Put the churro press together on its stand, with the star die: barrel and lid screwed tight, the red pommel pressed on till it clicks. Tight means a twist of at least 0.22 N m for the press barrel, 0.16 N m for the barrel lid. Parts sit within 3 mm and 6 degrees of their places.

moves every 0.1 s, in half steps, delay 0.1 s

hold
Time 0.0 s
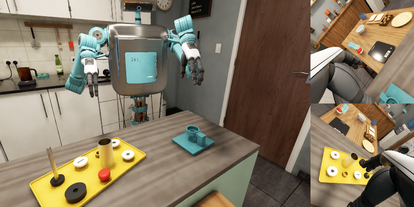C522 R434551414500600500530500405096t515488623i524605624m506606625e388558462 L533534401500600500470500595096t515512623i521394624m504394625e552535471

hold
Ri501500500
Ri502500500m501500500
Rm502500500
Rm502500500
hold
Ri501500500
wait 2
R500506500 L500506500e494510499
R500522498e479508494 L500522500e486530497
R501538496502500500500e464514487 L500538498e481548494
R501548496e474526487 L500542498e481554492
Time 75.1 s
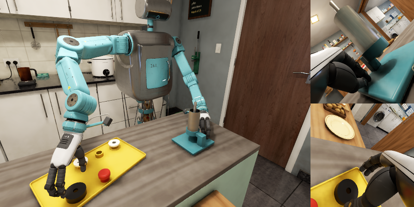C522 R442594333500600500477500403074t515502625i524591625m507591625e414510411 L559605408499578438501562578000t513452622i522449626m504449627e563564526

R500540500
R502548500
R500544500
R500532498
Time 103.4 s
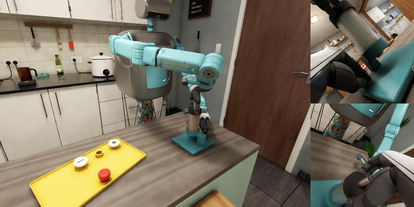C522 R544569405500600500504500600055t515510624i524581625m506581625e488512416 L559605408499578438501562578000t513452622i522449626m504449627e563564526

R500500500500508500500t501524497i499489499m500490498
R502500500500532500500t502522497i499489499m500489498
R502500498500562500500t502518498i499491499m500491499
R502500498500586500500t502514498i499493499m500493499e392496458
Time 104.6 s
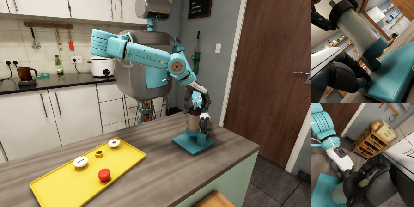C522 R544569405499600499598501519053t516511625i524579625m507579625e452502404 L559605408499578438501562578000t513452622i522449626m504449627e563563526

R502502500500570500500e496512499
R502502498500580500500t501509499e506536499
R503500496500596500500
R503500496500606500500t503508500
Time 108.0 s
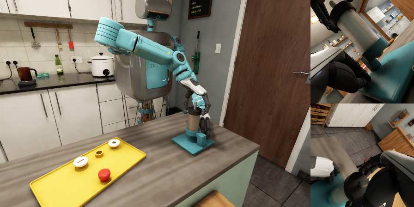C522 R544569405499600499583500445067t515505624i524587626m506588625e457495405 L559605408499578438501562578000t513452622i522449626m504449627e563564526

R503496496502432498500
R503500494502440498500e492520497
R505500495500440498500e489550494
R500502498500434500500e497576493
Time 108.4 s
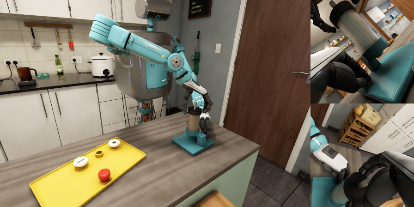C522 R544569405499600500600501496067t515505624i524587626m506588625e454494405 L559605408499578438501562578000t513452622i522449626m504449627e563564526

R498502500500430500500e509582498
R500504500500422500500e530574503
R500502500500408500500
R500502500500398500500
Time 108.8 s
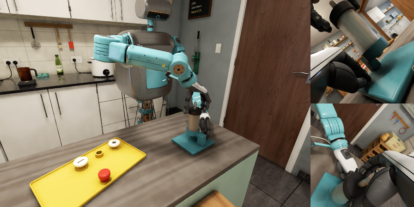C522 R545569405500600500589500545067t515505624i524587626m506588625e455509404 L559605408499578438501562578000t513452622i522449626m504449627e563564526

R500500500498394500500
R500502500498396500500
R500502500500406502500e619490548
R500500500498426502500
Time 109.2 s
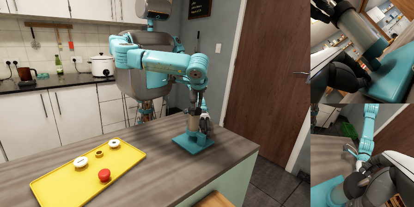C522 R544569405501600500535499594067t515505624i524588626m506588625e475514409 L559605408499578438501562578000t513452622i522449626m504449627e563564526

R502496498496460501500
hold
hold
hold
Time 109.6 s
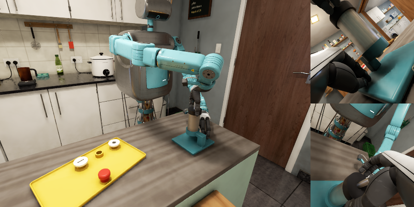C522 R544569406501600500502500600067t515505624i524588626m506588625e488513416 L559605408499578438501562578000t513452622i522449626m504449627e563564526

hold
Rt500504500i500497500m500496500
R500502498500502500500t500505500m500495500
Ri500496500m500495500
R500502498500502500500t500504500i500496500m500495500
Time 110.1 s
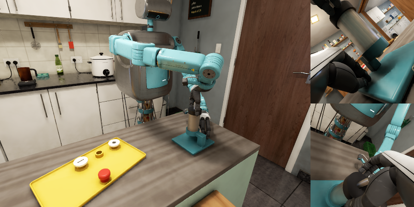C522 R544569406500600500503500600062t515508624i524585626m506585625e488513416 L559605408499578438501562578000t513452622i522449626m504449627e563564526

Rt500499500i500496500
R500500498500502500500t501500500i500500499m500499500
R500500498500504500500t501508499i500497499m500497499
R500500498500512500500t501520498i499492499m500492498
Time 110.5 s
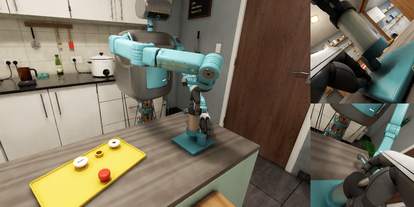C522 R544569406500600500504500600057t515509624i524581626m506580625e487513415 L559605408499578438501562578000t513452622i522449626m504449627e563564526

R502502498500536500500t502529495i499488499m500487497
R502502498500566500500t502523497i499491500m500489498e420498461
R502500498500590500500t501521497i499490499m500488498
R502500498502602498500t500517498i499492499m500490498
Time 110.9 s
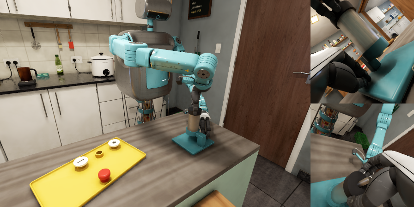C522 R544569405500600499530501596051t516513624i524580625m506580625e478513411 L559605408499578438501562578000t513452622i522449626m504449627e563564526

R502502498502606498500t500513499i499494500m500492499e393484472
R502502498500604498500t500509499i500497500m499494499
R502500498500592498500t500508499m499495499e439456491
R502500498500578498500t500507500i500498500
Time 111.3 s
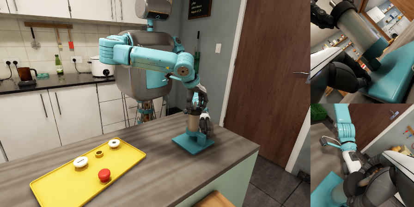C522 R544569405499600499587502550052t515512624i524580625m507580625e457509404 L559605408499578438501562578000t513452622i522449626m504449627e563564526

R503502496502572498500
R502502498502570498500
R500502498502568498500t500511499i499497499e496492499
R502502498500568500500t500512499m500495499
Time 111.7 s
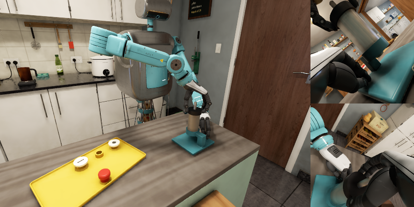C522 R544569405499600499600501504053t515511625i524579625m506579625e451501404 L559605408499578438501562578000t513452622i522449626m504449627e563563526

R502502498500576500500t501512499i499496500m500494499
R503500496500588500500t501511499i500496500
R503500496500600498500
R503502496498606498500e573508511
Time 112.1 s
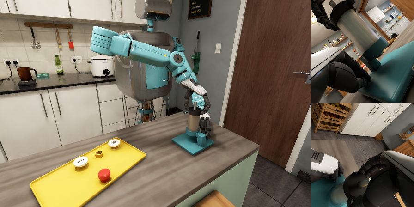C522 R544569405499600500584501446053t515512625i524579625m506579625e454502404 L559605408499578438501562578000t513452622i522449626m504449627e563564526

R501502496498610500500
R501502496500610500500
R500502498500610502500t502510499i499498500m500496499e592514529
R500500498500610502500
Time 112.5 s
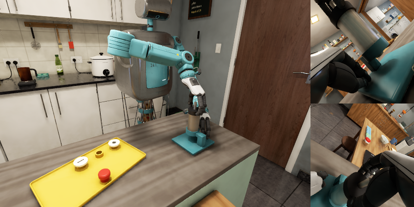C522 R544569405501600500523500403053t514511624i524579625m506579625e470504407 L559605408499578438501562578000t513452622i522449626m504449627e563563526

R500502498500606502500e585508538
R498502500500596502500t503510500e576486540
R498500500500572502500t505510500e555478532
R500500500500538502500t507509500
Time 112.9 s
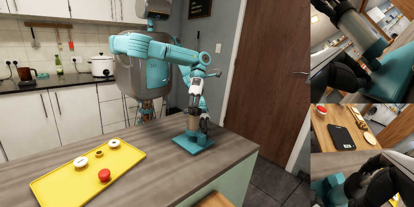C522 R544569405500600500451500413053t511511624i524579625m506579625e487505414 L559605408499578438501562578000t513452622i522449626m504449627e563564526

Rt509509500
R502500498502504500500
hold
Rt510511500i499497500
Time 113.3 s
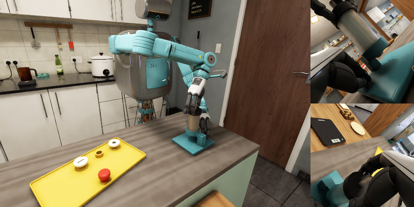C522 R544569405500600499438499422052t510511624i524579625m506579625e490504417 L559605408499578438501562578000t513452622i522449626m504449627e563564526

R503500496502504500500t511521497i499492499m499491498
R503500496502506500500t512532494i499486498m499485497
R503500496502512500500t512535492i499484497m499484496e509490508
R500500498502518500500t512535492i498483497m500483496
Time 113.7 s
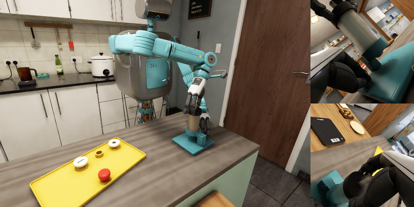C522 R544569405500600500436500423050t511513624i524579625m506578625e490504417 L559605408499578438501562578000t513452622i522449626m504449627e563564526

R503500496500524500500t512534492i498484497m500484496e516490513
R503500496500524500500t512532493i498485498m500485497
R503500496500518500500t512530494i498487498m499487497
Rt513527495i498488498m499487497
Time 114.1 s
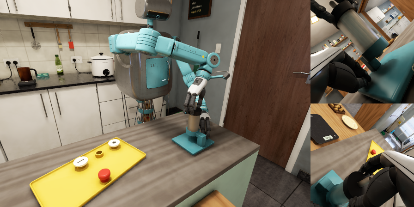C522 R544569405500600499427499432050t511513624i524578625m507578625e493502419 L559605408499578438501562578000t513452622i522449626m504449627e563563526

Rt514525495i498489498m499488497
Rt515523496i498490498m499489497
Rt515522497i498491499
Rt507513499i499495500m500494499
Rt499501500i500499500m500499500
R501500496502506498500t498500500i500501500m500501500
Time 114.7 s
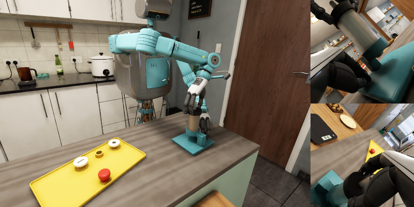C522 R544569405500600499426499433052t512511624i524579625m506578625e494502419 L559605408499578438501562578000t513452622i522449626m504449627e563563526

Rt499499500i500502500m500501500
R502502500502504500500t500499500i500503500m500502500
Rt501499500i500503500m500503500
R500494500502502500500t503494500i500507500m500508500
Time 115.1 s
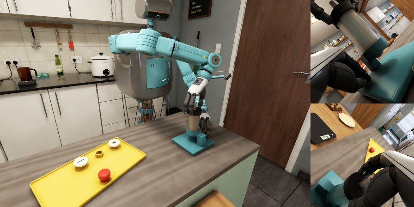C522 R544569405500600499424500435057t510509624i524581625m506581626e494503419 L559605408499578438501562578000t513452622i522449626m504449627e563563526

R500480498t503494500i500508500m500509500
R500458498t503496500m500506500
R500430500t502499500e494448501
R495416495e489424504
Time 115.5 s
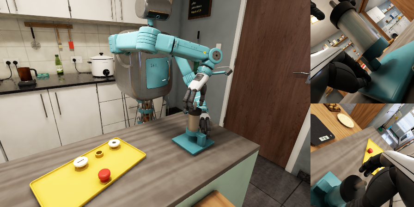C522 R544563405500600500424500435070t514504624i524589625m506589626e493500419 L559605408499578438501562578000t513452622i522449626m504449627e563563526

R482420487t501500500e482422501
R460446472500498500500e463434491
R437482458e442458475
R422514449502498500500e431484465
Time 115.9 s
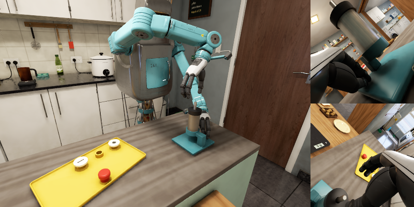C522 R538549401501600499424500435070t515504624i524589625m506589626e489485419 L559605408499578438501562578000t513452622i522449626m504449627e563564526

R417534444502496502500
R417544442500496502500
R415548444
R415550444500498500500
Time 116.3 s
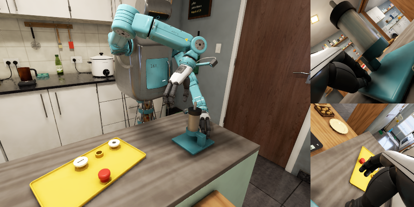C522 R521556389500600500426500433070t515504624i524589625m506589626e473484411 L559605408499578438501562578000t513452622i522449626m504449627e563564526

R417550444500496500500
R417550444500496500500
R417548444
R415548444500498500500e423540490
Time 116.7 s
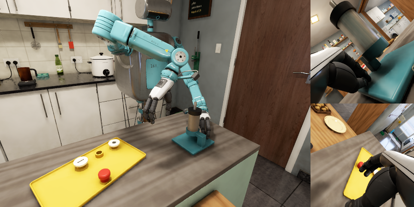C522 R503566377500600500427500431070t515504624i524589625m506589626e457490406 L559605408499578438501562578000t513452622i522449626m504449627e563564526

R415550444500496500500e420548493
R415550444e427544499
R417550444498496502500
R417548444
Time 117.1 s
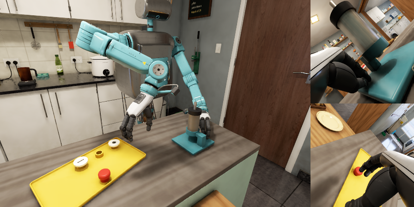C522 R485577366500600500429500430070t515504624i524589625m506589626e441498404 L559605408499578438501562578000t513452622i522449626m504449627e563564526

R415548444500496500500
R416548446
R422544447498498500500e457534510
R435538456498498500500
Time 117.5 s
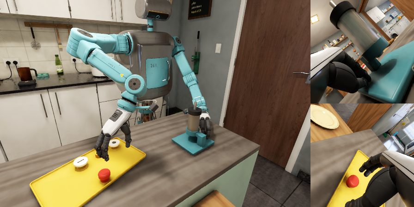C522 R469585355500600501430500428070t515504624i524589625m506589626e431504406 L559605408499578438501562578000t513452622i522450626m504449627e563564526

R453528469
R475516481
R491506492
hold
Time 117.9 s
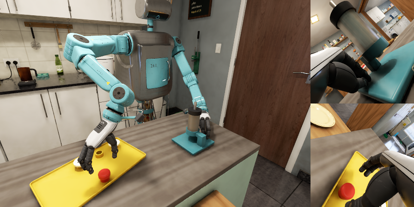C522 R459591348500600500431500428070t515504624i524589625m506589626e426508407 L559605408499578438501562578000t513452622i522449626m504449627e563564526

hold
hold
R500512498t500502500i500498500m500498500
R500526498t500505500i500495500m500495500
R500540500
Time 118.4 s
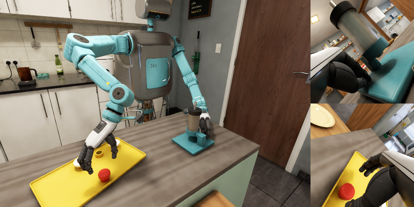C522 R459592348500600500431500428070t515504624i524589625m506589626e426509407 L559605408499578438501562578000t513452622i522449626m504449627e563564526

R502548500500498500500t500505500i500495500m500495500
R500544500t500501500i500499500m500499500
R500532498t501508500i500496500m500496499
R500518498t500502500i500498500m500499500
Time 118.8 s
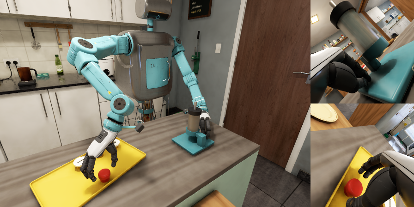C522 R459600348500600500431500427059t515509624i524584625m506583626e429512406 L559605408499578438501562578000t513452622i522449626m504449627e563564526

Rt500505500i500497500m500497500
Rt500499500i500501500m500501500
Ri500501500
Ri500501500m500501500
Rt500505500i500494500m500494500
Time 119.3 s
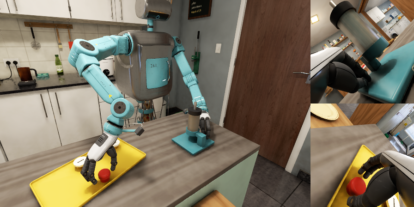C522 R459603348500600500432500427054t515513624i524582625m506582625e430514406 L559605408499578438501562578000t513452622i522449626m504449627e563564526

Rt500511500i500488500m500488500
Rt500512500i500488500m500488500
Rt500502500i500499500m500499500
Rt501512498i499494499m500495499
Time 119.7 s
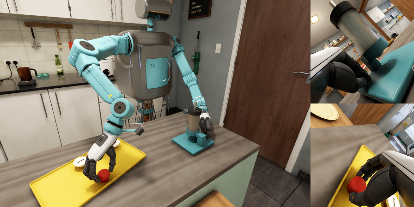C522 R459603348500600500432500427034t515522625i524571626m506571625e430514406 L559605408499578438501562578000t513452622i522449626m504449627e563564526

Rt502523493i499489497m500489496
Rt503531489i498483495m499484494
hold
R502494500t502527491i498484496m500485495
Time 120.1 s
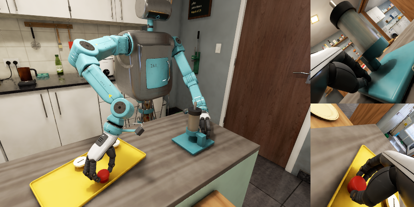C522 R459603348500600500432500427029t516526624i524570625m506570625e430514406 L559605408499578438501562578000t513452622i522450626m504449627e563564526

R502480500t502526491i498485496
R509458504500496500500t502524492m500487496e486476501
R526438515500486500500t501522493i498488497m499489496e477466504
R548430529500474500500t501519495i499489498m499490497
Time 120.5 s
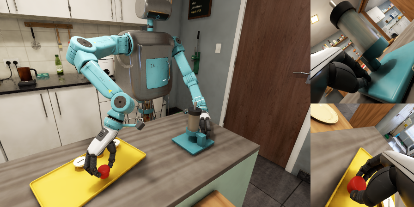C522 R460597349500600500433500425029t516525624i524570625m506570625e428511406 L559605408499578438501562578000t513452622i522450626m504449627e563564526

R567434543502462500500t501517495i499490498m500491497
R578442549502456500500t501516496
R582446552500454500500t501515496i498491498m500492498
R582446552500454500500e500478500
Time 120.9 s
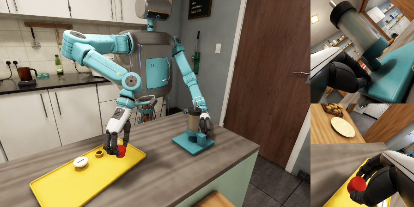C522 R474583358500600500456500410030t515525624i524570625m506570625e424505407 L559605408499578438501562578000t513452622i522450626m504449627e563563526

R582444552502454500500t501515496i499492498e509474498
R582444550502454500500
R582446552500454500500
R584446552500454500500
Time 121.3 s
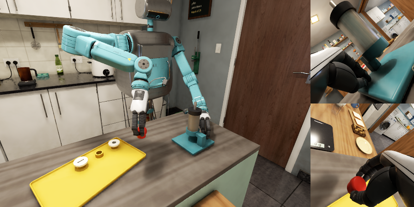C522 R489573368500600500485500401030t515525624i524570625m506570625e425501407 L559605408499578438501562578000t513452622i522450626m504449627e563564526

R584444552502454500500
R582444552502454500500t501516496i498491498e530470493
R582444552500454500500e531468496
R582448552500452500500e535472496
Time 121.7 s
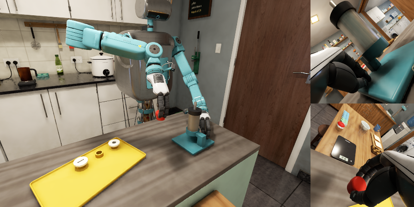C522 R506561380500600500518500402030t515525624i524570625m506570625e430496406 L559605408499578438501562578000t513452622i522450626m504449627e563564526

R584448552502452498500e539474497
R586456552502452498500e545472498
R590466555500450500500
R590480555500450500500
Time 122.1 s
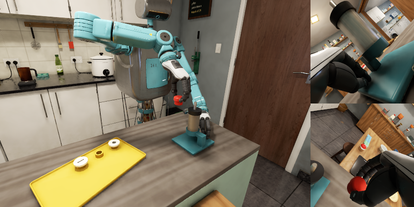C522 R524550391500600500551500414030t515525624i523570625m506570625e438490406 L559605408499578438501562578000t513452622i522450626m504449627e563563526

R588492555500452498500
R571502544500460498500
R549508531500472500500
R527506517500486500500
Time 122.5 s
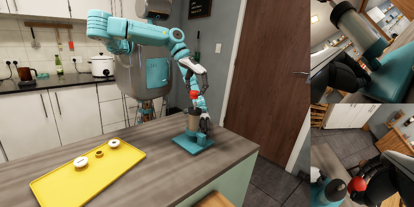C522 R541548403500600499577500436030t515525624i523570625m506570625e450489405 L559605408499578438501562578000t513452622i522449626m504449627e563564526

R511504506502494498500
hold
hold
R500500498
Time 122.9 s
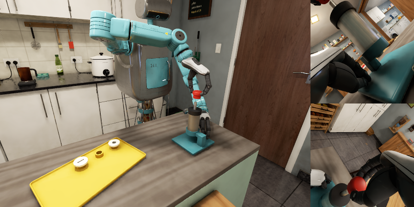C522 R544548405500600500581500442030t515525624i523570625m506570625e453489405 L559605408499578438501562578000t513452622i522450626m504449627e563564526

R500502498
R500510500
R498520500e502500500
R498524500
R500524500
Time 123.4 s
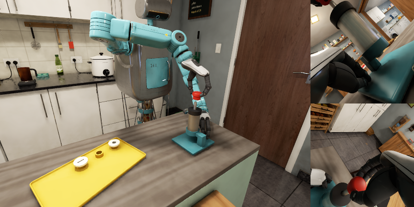C522 R544550405500600500581500442030t515525624i523570625m506570625e453490405 L559605408499578438501562578000t513452622i522450626m504449627e563563526

R500524500
R500520500
R500518498
R500518498
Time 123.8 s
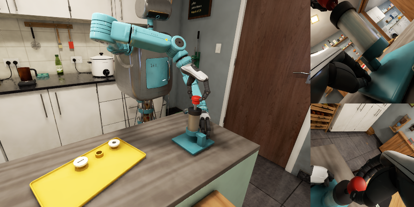C522 R544555405500600500581500442030t515525624i523570625m506570625e453491405 L559605408499578438501562578000t513452622i522450626m504449627e563563526

R500518498
R500524500
R498530498
R498532498t502520495i499490498m500491497
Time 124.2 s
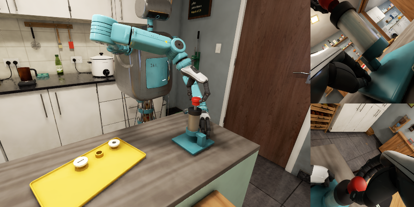C522 R544556405501600500581499442030t515524624i523569625m506570625e454493405 L559605408499578438501562578000t513452622i522450626m504449627e563563526

R498532498t502522494m500490497
Rt502524493i499489497m500490497
Rm500489497
Rt503525493i499488497
Rt503526493
R496524497t503526492
R496510497
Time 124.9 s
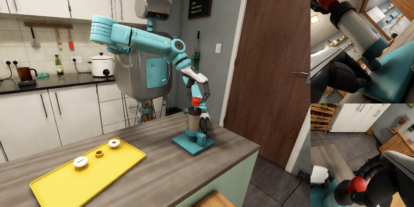C522 R544557405501600500581499442030t515524624i524568625m506569624e454493405 L559605408499578438501563578000t513452622i522450626m504449627e563563526

R498492498t503525493
R500472498500500502500
R500456498t502523494i498489497m500489496
R500456500t502520494i498490497m500490496e497472506
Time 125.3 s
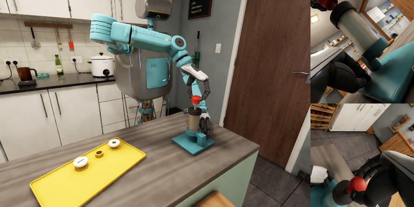C522 R544553405500600500581500441029t515525624i525569625m506570625e453492405 L559605408499578438501562578000t513452622i522450626m504449627e563564526

R500470498t501518496i498491498m500491497
R502486498t501517496m500492497
Rt501516496i499492498
Rt501516496m500493498
